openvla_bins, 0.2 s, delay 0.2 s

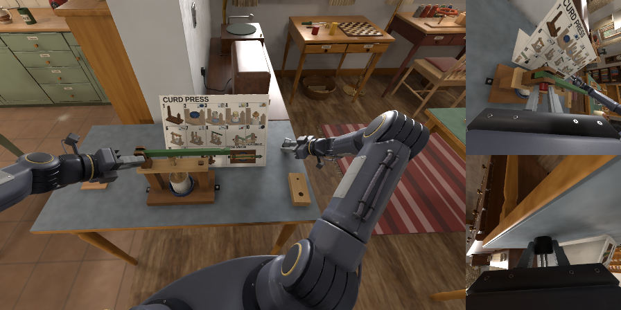R 244 -38 926, -62 -5 78, -65 59 -48, 35. L -288 20 612, 55 -8 83, 71 -48 -52, 16. Base. Head -17 50. Camera 711, 0 -64 -77

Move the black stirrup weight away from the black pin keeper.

128 128 128 128 128 128 121 128 128 128 128 128 128 2 128 128 128 128 128
